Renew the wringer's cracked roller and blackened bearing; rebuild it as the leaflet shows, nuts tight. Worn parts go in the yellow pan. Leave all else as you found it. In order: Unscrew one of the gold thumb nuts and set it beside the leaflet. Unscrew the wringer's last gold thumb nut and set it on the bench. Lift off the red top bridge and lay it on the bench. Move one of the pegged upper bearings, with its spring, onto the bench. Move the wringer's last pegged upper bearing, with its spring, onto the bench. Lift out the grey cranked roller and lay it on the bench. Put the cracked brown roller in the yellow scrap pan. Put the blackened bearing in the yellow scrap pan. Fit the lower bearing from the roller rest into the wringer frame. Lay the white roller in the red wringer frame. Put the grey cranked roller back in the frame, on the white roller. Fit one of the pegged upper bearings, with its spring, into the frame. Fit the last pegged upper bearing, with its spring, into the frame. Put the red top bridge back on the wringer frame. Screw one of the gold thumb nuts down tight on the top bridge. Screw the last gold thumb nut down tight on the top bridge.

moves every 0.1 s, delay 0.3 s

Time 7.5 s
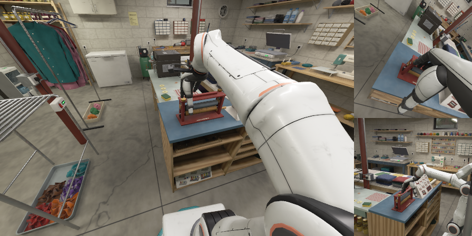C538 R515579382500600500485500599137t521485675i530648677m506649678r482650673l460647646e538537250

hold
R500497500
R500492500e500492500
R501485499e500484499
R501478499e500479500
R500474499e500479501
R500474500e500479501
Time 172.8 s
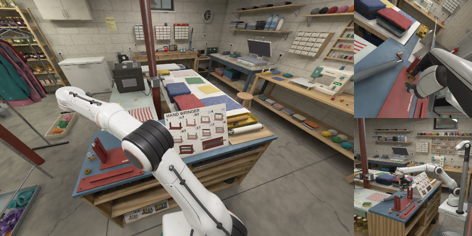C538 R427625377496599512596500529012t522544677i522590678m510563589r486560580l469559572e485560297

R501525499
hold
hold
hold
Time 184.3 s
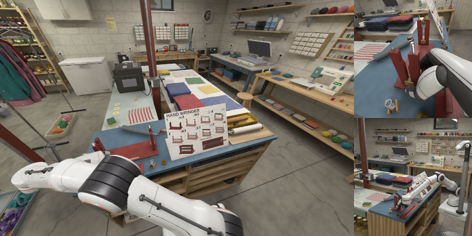C538 R390656355480576562596502528023t521536676i521598678m509560603r486557590l470555583e466573281

hold
Rm500502504
hold
R504492497m500502503
R508478486
R510468477m500500499
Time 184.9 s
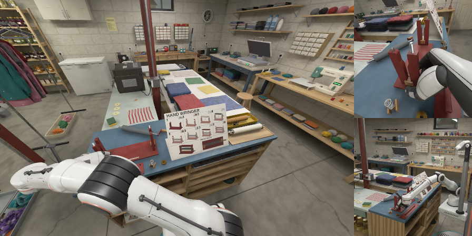C538 R390656355480576562596502528024t521535676i521599678m509561607r486557594l470555585e466573280

R510466474i501499499m500500497
R507476481m499499497
R503490492
R502499499m500499499
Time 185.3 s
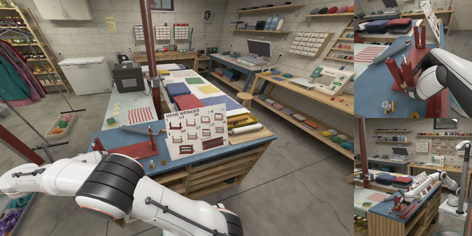C538 R393646348480576562596502529025t521535676i521598678m509563609r486557594l470555585e470567277

hold
hold
Ri499500500
Ri499501501
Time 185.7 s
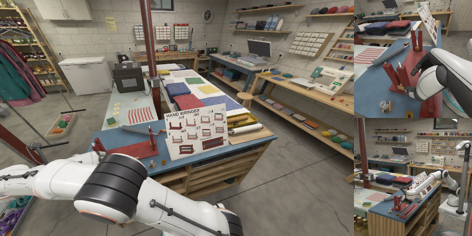C538 R394642344480576562596502529024t521535676i522597677m509562606r486557594l470555585e473563275

Rt500494502i500509503m500500507
Rt500478503i502523503m499509534
Rt500462501i506538500m497544562
Rt500460497i506534498m504578558
Rt500473495i506522496m501567531
Ri505511497m499537505
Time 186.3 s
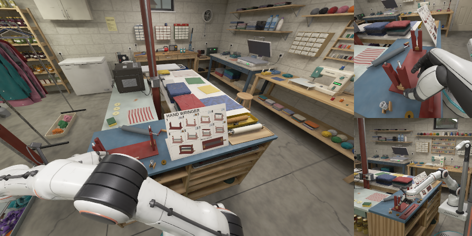C538 R394642344480576562596502529051t521519679i527617681m506565632r486557594l470555585e473563275

Ri504505499m499517500
Ri501501500
Ri500499500
Ri499500500m501501500
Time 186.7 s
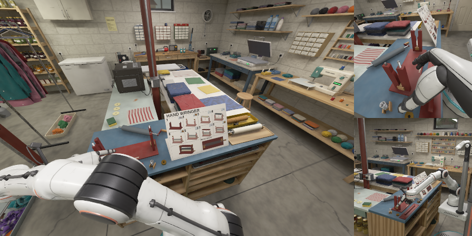C538 R394642344480576562596502529137t521485675i534648677m508642677r486557594l470555585e473563275

hold
hold
hold
hold
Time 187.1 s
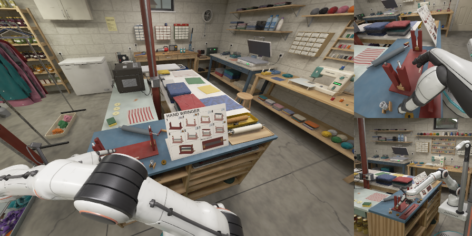C538 R394642344480576562596502529137t521485675i534649677m509649678r486557594l470555585e473563275

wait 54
R503480502492497497500t500510502i500497501m500497500
R508461505484495494500t500516502i500491501m500491500
R522451509479493492500t501517501i500488501m500488500
R536456512479490491500t500512500i500489500m500488500
R550466514485490493500t500511500i500489500m500488500
